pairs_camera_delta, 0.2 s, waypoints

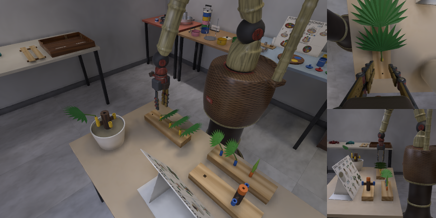R -14 -25 1071, 0 78 63, -73 43 -53, 44. Camera 827, 0 -77 -64

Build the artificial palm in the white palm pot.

position x=-1 y=+3 z=+2 rotation rx=+0.1 ry=+0.7 rz=+0.6
